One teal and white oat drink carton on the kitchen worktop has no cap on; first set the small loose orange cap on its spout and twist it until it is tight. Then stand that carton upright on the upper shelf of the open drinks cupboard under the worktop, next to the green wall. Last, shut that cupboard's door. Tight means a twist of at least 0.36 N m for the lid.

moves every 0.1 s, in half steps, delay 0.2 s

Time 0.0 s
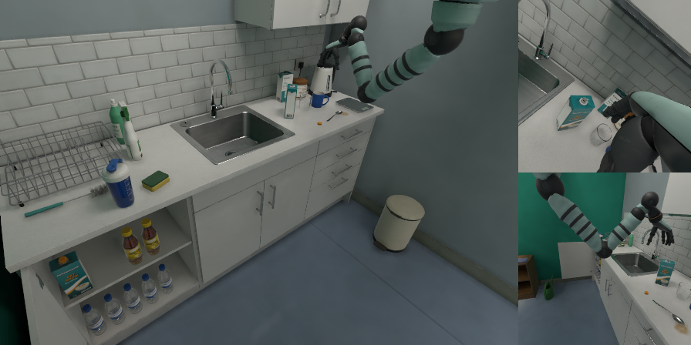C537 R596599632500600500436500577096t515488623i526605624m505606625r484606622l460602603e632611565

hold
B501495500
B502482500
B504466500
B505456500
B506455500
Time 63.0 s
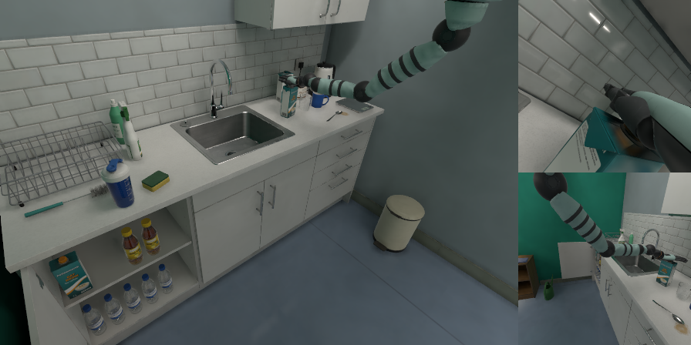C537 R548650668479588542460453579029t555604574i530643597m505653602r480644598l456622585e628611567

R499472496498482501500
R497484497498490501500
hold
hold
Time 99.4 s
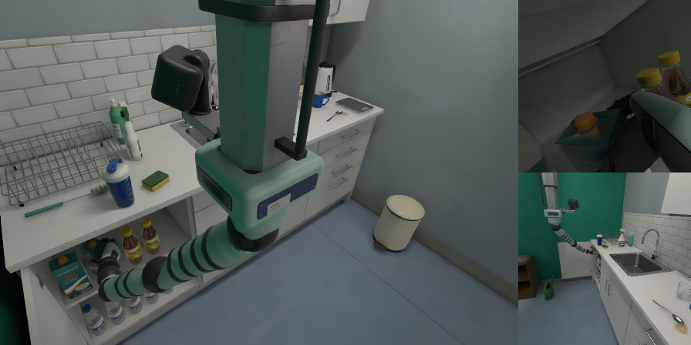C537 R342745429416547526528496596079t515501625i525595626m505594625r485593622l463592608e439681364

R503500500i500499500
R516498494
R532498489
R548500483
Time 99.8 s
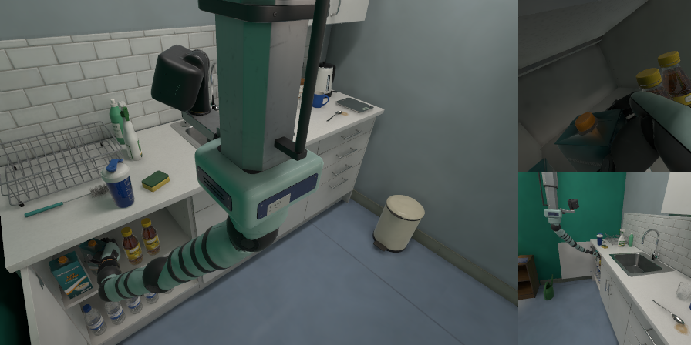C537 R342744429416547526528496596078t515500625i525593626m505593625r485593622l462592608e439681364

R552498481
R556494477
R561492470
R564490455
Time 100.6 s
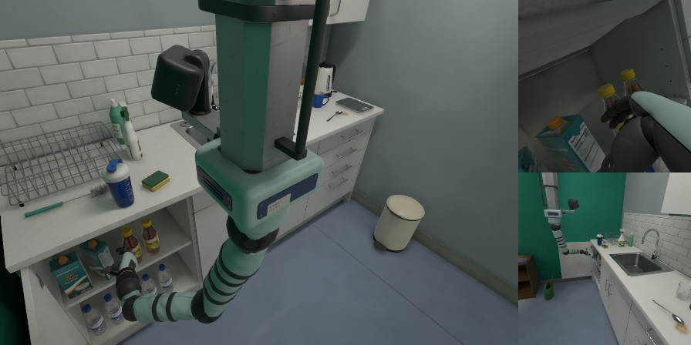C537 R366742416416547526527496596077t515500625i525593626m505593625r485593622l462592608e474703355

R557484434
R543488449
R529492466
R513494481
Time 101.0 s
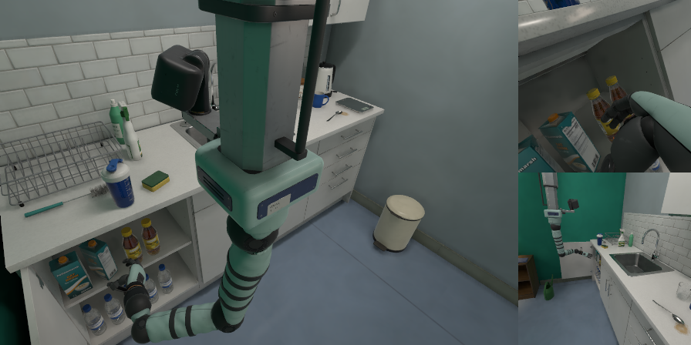C537 R380738400416547526528496596077t515500625i525593626m505593625r485593622l462592608e489706351

hold
hold
hold
hold
hold
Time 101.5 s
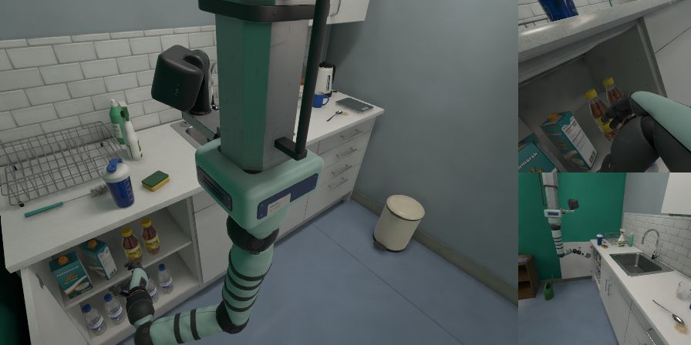C537 R384737396416547526528496596077t515500625i525593626m505593625r485593622l462592608e492707351

R501502502
R503502500
hold
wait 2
R500498500
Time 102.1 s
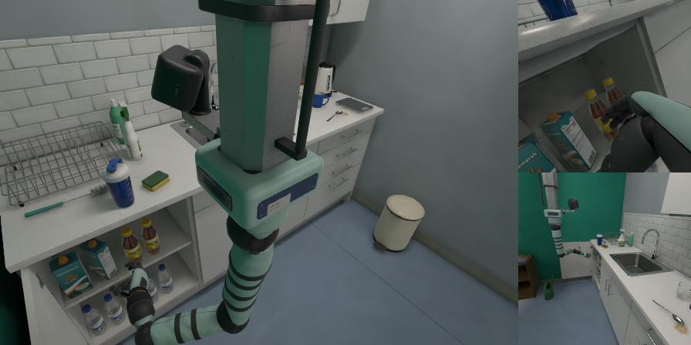C537 R384737396416547526528496596077t515500625i525593626m505593625r485593622l462592608e492707351

R500490500e500492500
R500480500e500480500
R500470500e500468500
R500460500e500462500
R500450500e501460502
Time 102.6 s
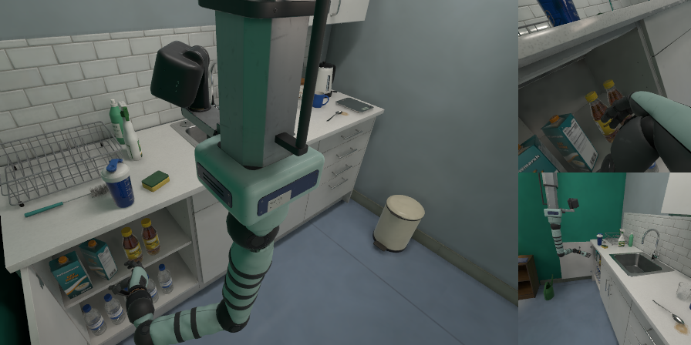C537 R384735396416547526528496596077t515500625i525593626m505593625r485593622l462592608e492705351

R500452500e500460500
R500456500e500460500
R500460500e500460500
R500462500e500460500
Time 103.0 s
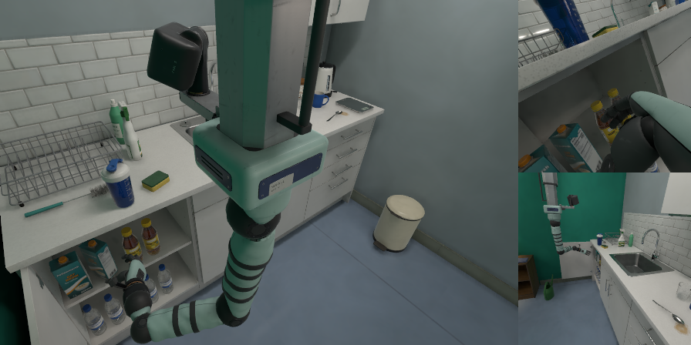C537 R384725396416547526528496596077t515500625i525593626m505593625r485593622l462592608e493696351

R500460500e500460500
R500462500e500460500
R500462500e500460500
R500460500e500460500
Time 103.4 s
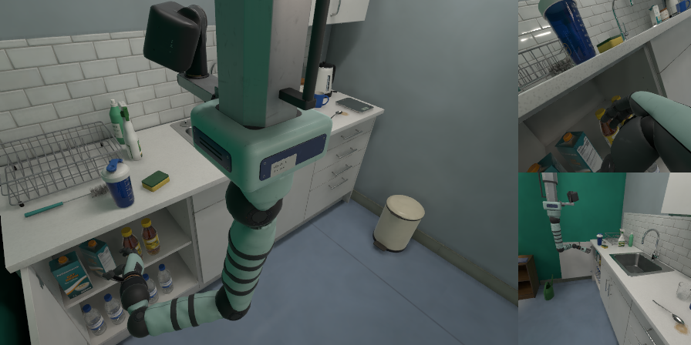C537 R384714396416547526528496596077t515500625i525593626m505593625r485593622l462592608e493688351

R500458500e500460500
R500460500e500460500
R500462500e500460500
R500460500e500460500
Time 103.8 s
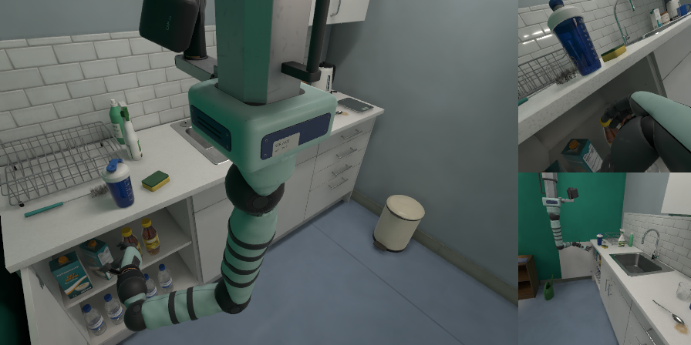C537 R384706396416547526528496596077t515500625i525593626m505593625r485593622l462592608e493679351

R500460500e500460500
R500462500e500460500
R500464500e500460500
R500468500e500460500
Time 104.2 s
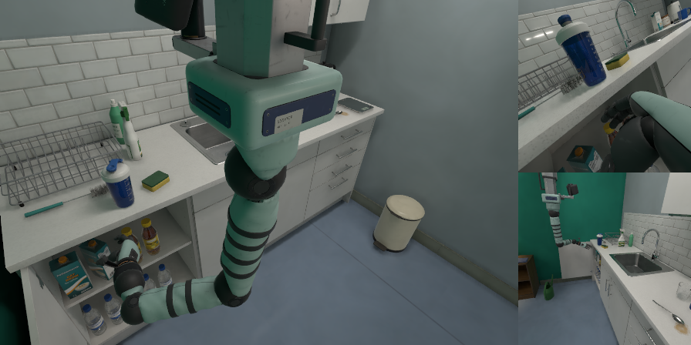C537 R384697396416547526528496596077t515500625i525593626m505593625r485593622l462592608e493670351

R500476500e500464500
R500488500
hold
hold
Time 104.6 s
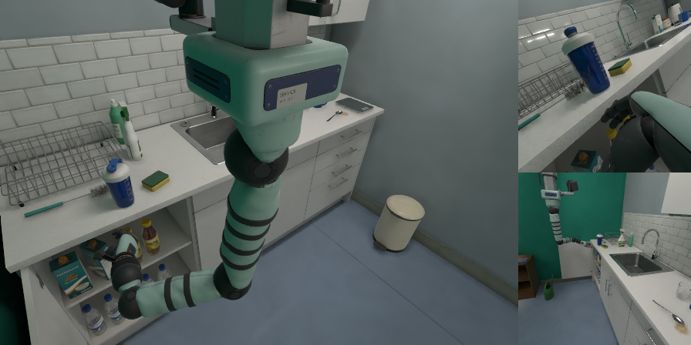C537 R384691396416547526528496596077t515500625i525593626m505593625r485593622l462592608e493661351

hold
hold
Rt512508500i500503500m500507500r499506500l498508496
Rt513520500l498509496
Rt513520501r500505500
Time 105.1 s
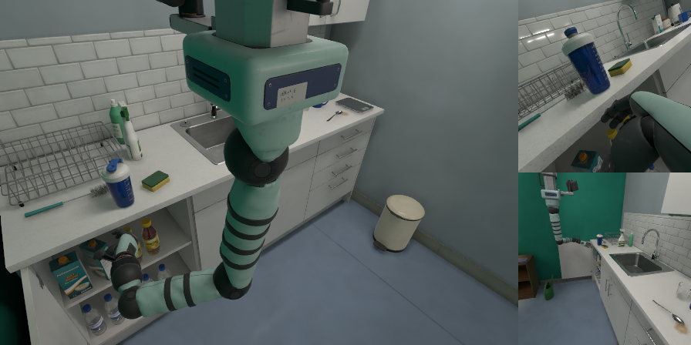C537 R384691396416547526528496596077t516500625i525593626m505593625r485593622l462592608e493661351

Rt512520499i500503500
Rt511518497r500501500l500502499
Rt510519496i500503500
Rt509518495i500502500
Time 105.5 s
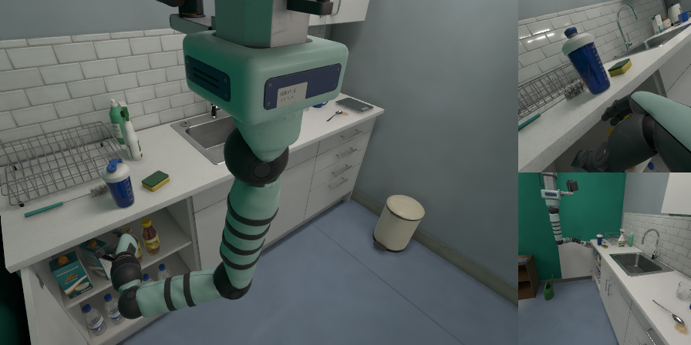C537 R384691396416547526528496596059t534524625i525597626m505600625r485599622l461601604e493661351

Rt508515495
Rt508509496
Rt508504497
Rt508502497
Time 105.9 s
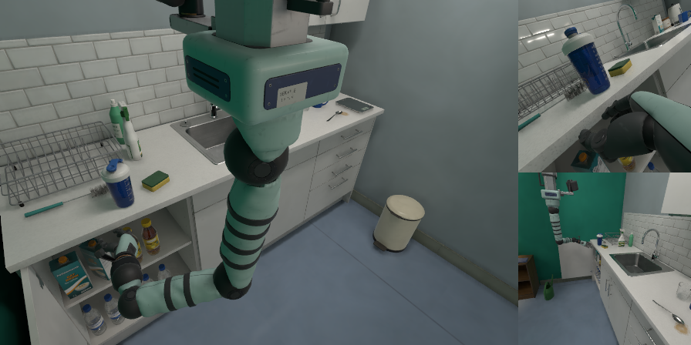C537 R384691396416547526528496596041t545543620i525600626m505600625r484600622l460602603e493661351

Rt508501497
R497500497500498500500t508501497
R492498481499486496500t507501496
R488494461500472490500t507501496
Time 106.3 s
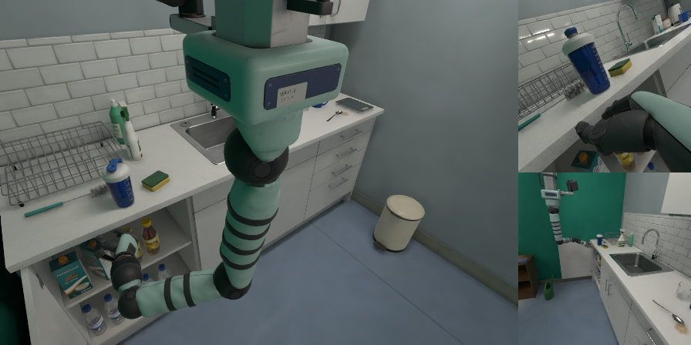C537 R384691396416547526527496596037t556548615i525600626m505600625r484600622l460602603e493661351

R485490437500458484500t507501496
R481486420502448483500t507501496
R486480411506442482500t507502496
R495476406510440481500t507502496
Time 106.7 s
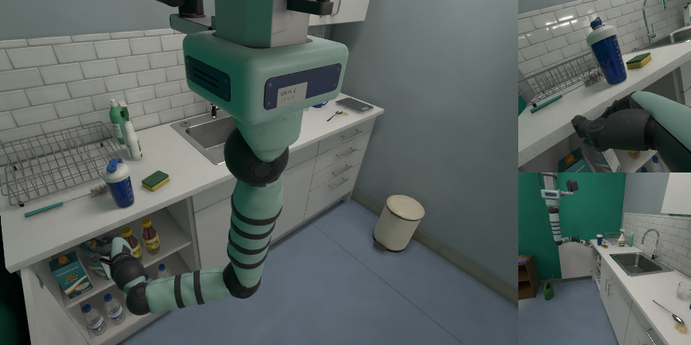C537 R381689384416554506503495600035t565549610i525600626m505600625r484600622l460602603e498661352

R502474405513440484500t507502495
R503472404516440484500t506502495
R508476403519442485500t506502495
R508480403521442488500t506502495
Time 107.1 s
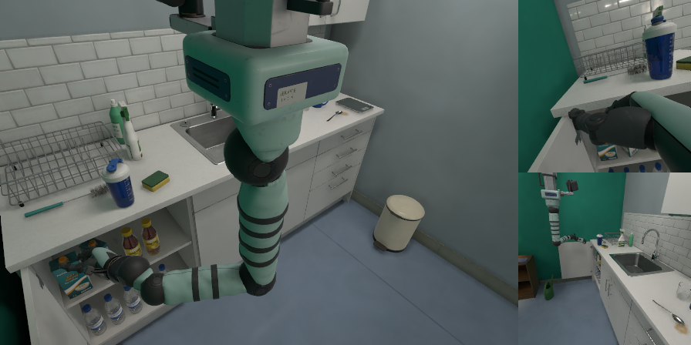C537 R380685363429566476459489591033t574552605i525600626m505600625r484600622l460602603e508662354

R510486406524442488500t506502494
R512488407527444488500t505502494
R510492409528444490500t505502494
R508498413528446490500t505503494
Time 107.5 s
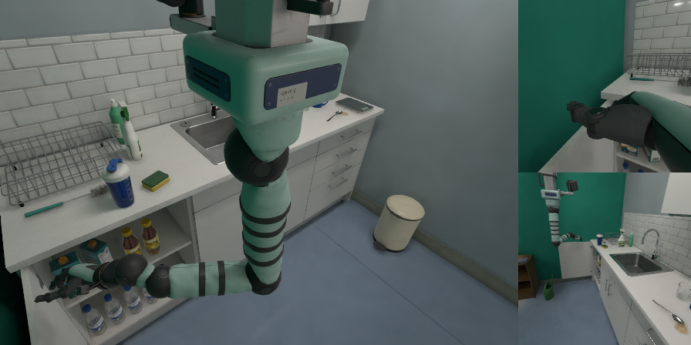C537 R383681342450578462424481563030t582554598i525600626m505600625r484600622l460602603e511661355

R509502417529446491500t505503494
R509504417531446493500t505503494
R511508426532446495500t504503493
R512508433533448496500t504503493
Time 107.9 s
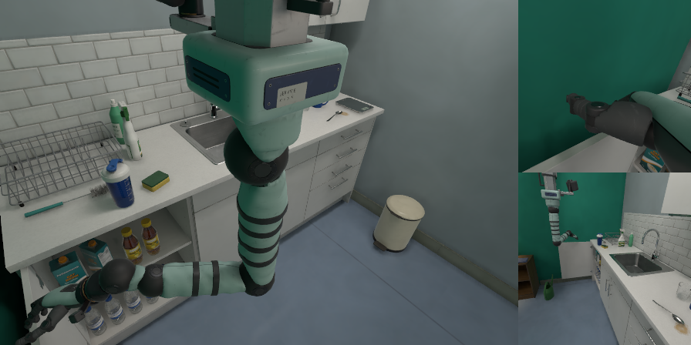C537 R386682323471589465405478522027t588558590i525600626m505600625r484600622l460602603e507662354

R514508442534448498500t504503493
R514510444534448498500t503503493
R513526453532454497500t503503493
R514542460524464498500t502503494
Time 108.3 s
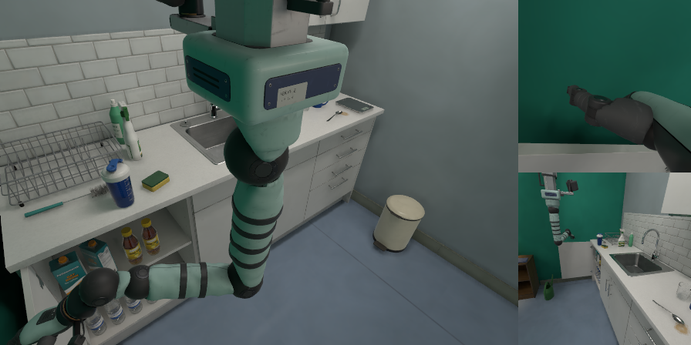C537 R389684309484597481405480478023t594561581i525600626m505600625r484600622l460602603e500662352

R513558479514478499500
R506562495t501501498
R503542503
hold
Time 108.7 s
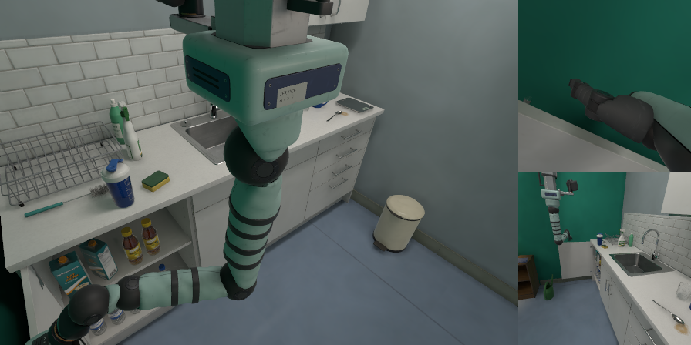C537 R392694303488599494412487454020t596565574i525600626m505600625r484600622l460602603e496661351

hold
R500500500
R504500502
R519502513498502501500
R536506528498504501500
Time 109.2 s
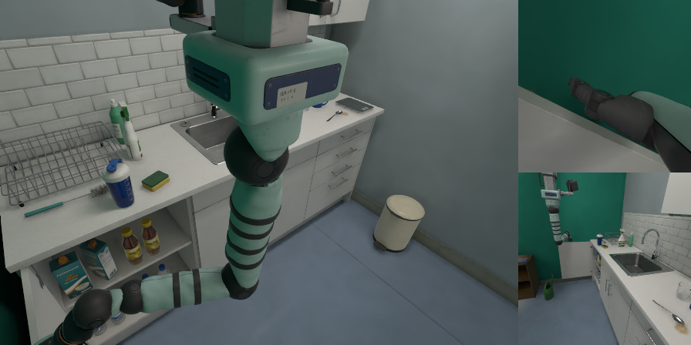C537 R392697303488599494412487455020t597565574i525600626m505600625r484600622l460602603e497661351

R550510539500506503500
R555510545498508504500r500496501
R567508559497514505500r501491502
R572508565496518508500r501489502
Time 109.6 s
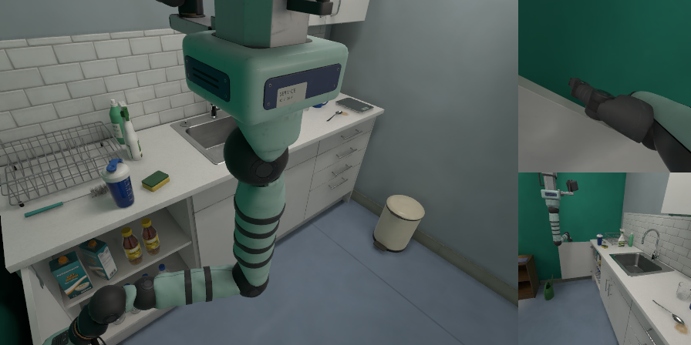C537 R398698308486599493411485457020t597565574i525600626m505600625r484605621l460602603e505662354

R573508569498524510500r501489502
R571506574498528510500r501491501
R565506576498534510500r500496500
R558506579499538511500r500503499
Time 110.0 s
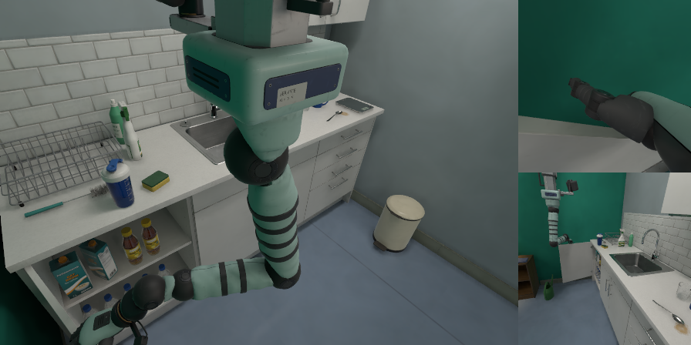C537 R411699319481598492408479466020t597565574i525600626m505600625r485598622l460602603e527658359

R550504586500542510500r499507499
R544504591502544506500
R532504595503546503500r499507499
R523502597501546504500r499506499
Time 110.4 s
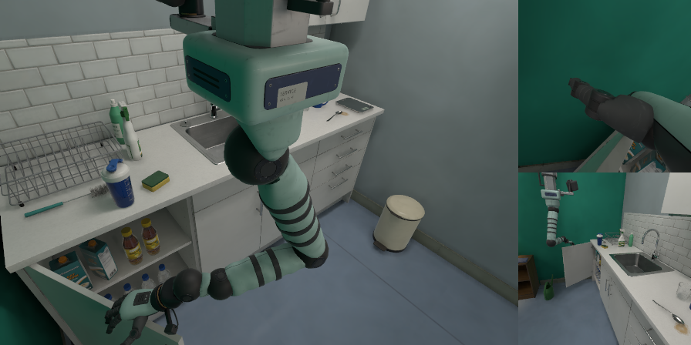C537 R426700338471596498404471496020t597565574i525600626m505600625r485597622l460602603e544651371

R514502595502546506500
R504504593504542505500r500499500
R493504586504536505500r501494501
R492506582505532506500r500495501
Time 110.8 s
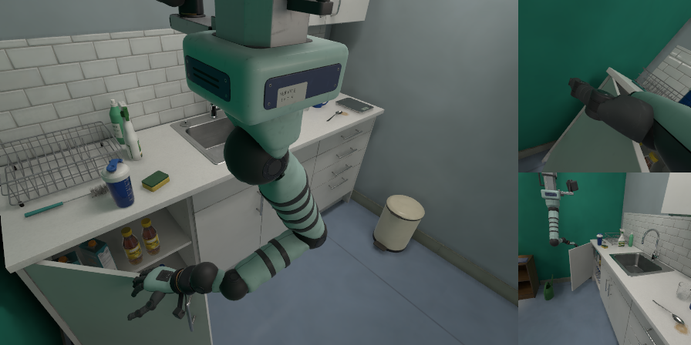C537 R432701357469595507408468524020t597565574i525600626m505600625r484604621l460602603e543648382

R488510577507528512500
R483514571509522514500
R483518564509518514500
R483522558509516514500
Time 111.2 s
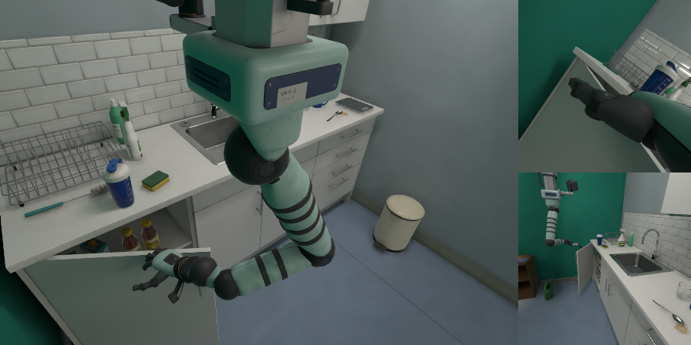C537 R431702378467592520421461548020t597565574i525600626m505600625r484600622l460602603e547650367

R483522555510514512500
R484518552509512511500
R483518548508510509500l500499501
R483518545506508508500
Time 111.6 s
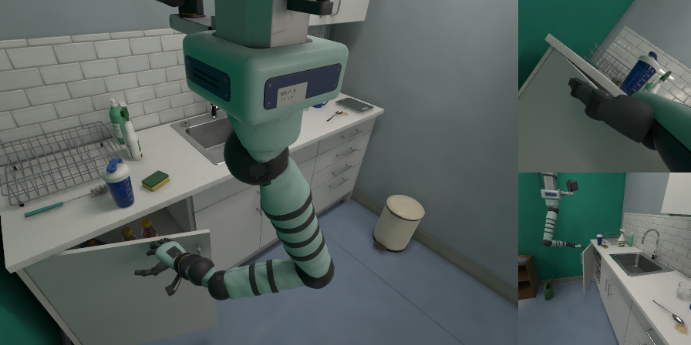C537 R427706392462587531431451554020t597565574i525600626m505600625r485600622l460603603e543653354

R483518542506508508500l501495503
R485518541505508506500
R485520538502508506500
R487522537502508506500
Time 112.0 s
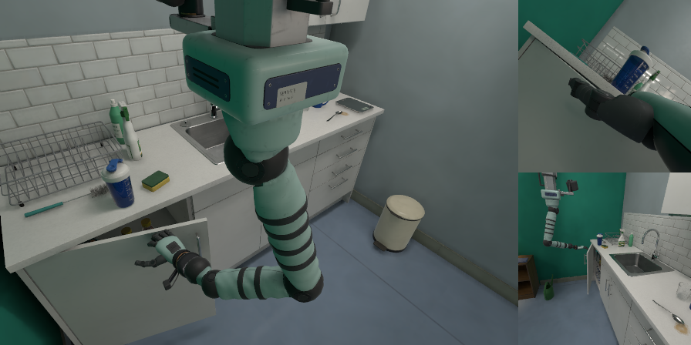C537 R423709403458582539438443554020t597565574i525600626m505600625r485600622l459607600e536656348

R488522533501506504500l501494504
R490522532498506504500
R490520529497506503500r500502500
R490520529497508503500r500504499
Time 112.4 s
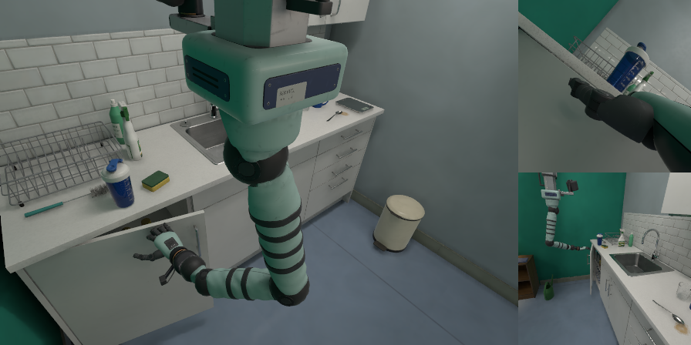C537 R418711411456578545443437553020t597565574i525600626m505600625r485599622l459609598e528658346

R489522527r499506499
R482510528498504504500r500502499
R480504527501504504500r500499500
R484506524501504504500
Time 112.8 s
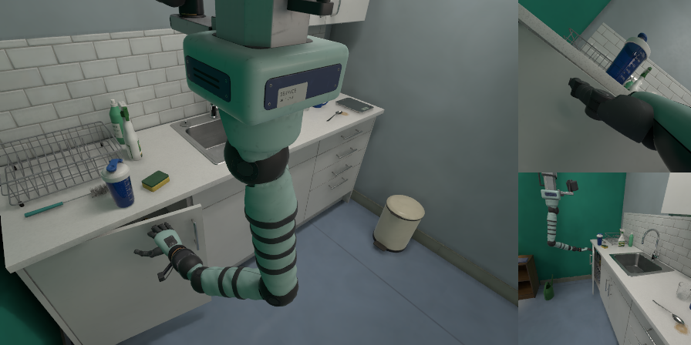C537 R416714417457577548446436555020t597565574i525600626m505600625r484601622l460603603e521660347

R485506523501504502500
R485506523501504502500
R484508521503502503500
R484506521503502503500
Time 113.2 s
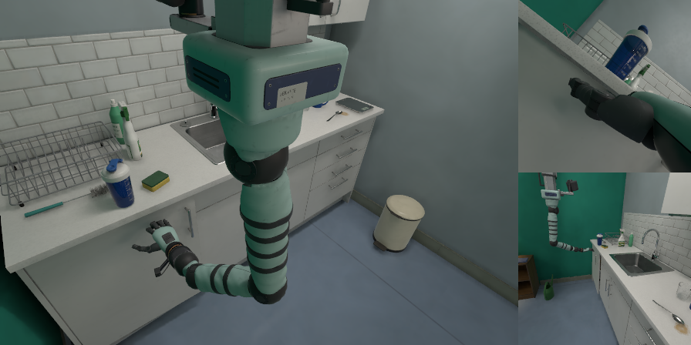C537 R412716423456575549450434556020t597565574i525600626m505600625r484600621l460602603e514661349

R484506521503504500500
R483506520503504500500
R483506520503502503500
R485506520503502503500
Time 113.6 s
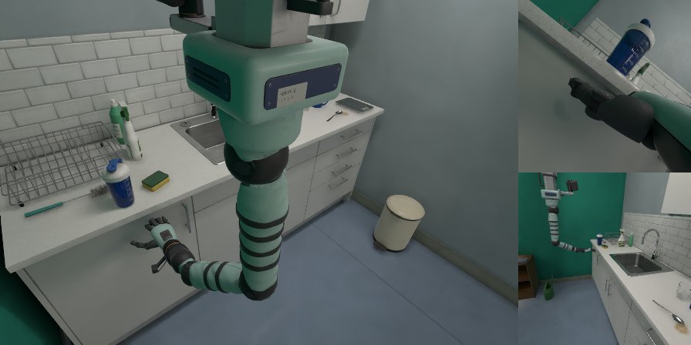C537 R408717428456573552452432556020t597565574i525600626m505600625r484600621l460602603e508662351

R485506520
R487506516501502502500
R492502509
hold
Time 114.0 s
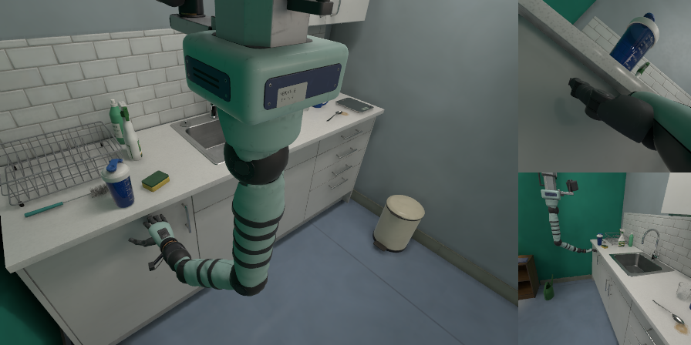C537 R404718433456572554454430555020t597565574i525600626m505600625r484600621l460602603e502662354

hold
hold
R514496486
R529490466
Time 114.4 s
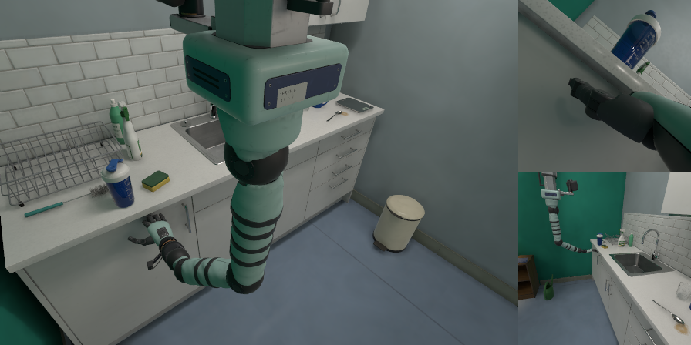C537 R403719434456571555455430555020t597565574i525599626m505600625r484600621l460602603e500662355

R547484443
R556478433
R562476428
R559478433
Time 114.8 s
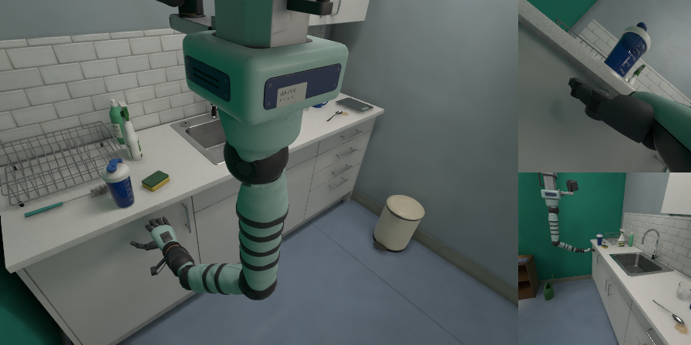C537 R411716425456571554455430555020t597565574i525599626m505600625r484600621l460602603e509661351

R543482452
R526490468
R511496485
hold
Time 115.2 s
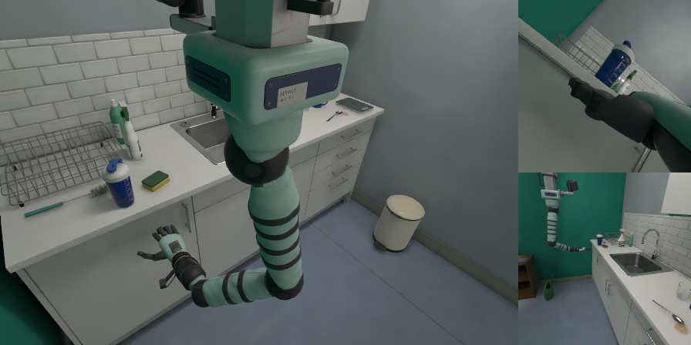C537 R421712413456571554455430555020t597565574i525599626m505600625r484600621l460602603e525659351

R500500500
hold
hold
hold
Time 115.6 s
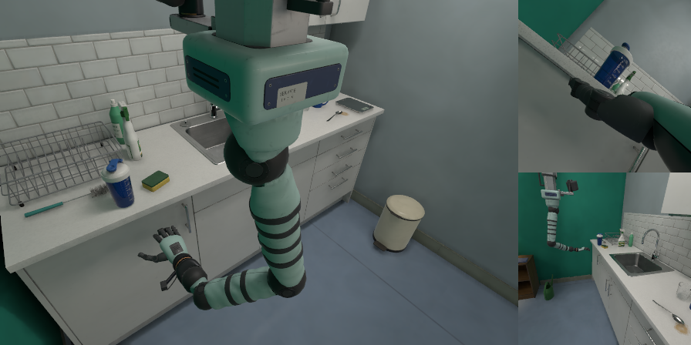C537 R423711411456571555455430555020t597565574i525599626m505600625r484600621l460602603e527659352

hold
hold
hold
hold
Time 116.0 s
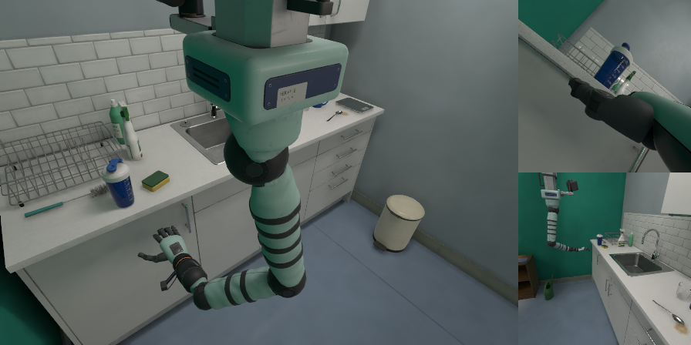C537 R423711411456571555455430555020t597565574i525599626m505600625r484600621l460602603e527659352

done
